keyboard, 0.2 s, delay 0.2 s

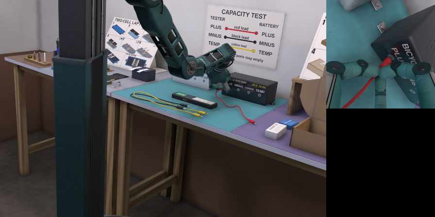R 325 468 1717, 45 73 52, 89 -34 -29, 1, tips 0 -11 137, 5 3 134, -9 5 137. Base. Camera 512, 2 32 95, 100 -7 0

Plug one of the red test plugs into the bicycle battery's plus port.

> d5 r1 w6 x1
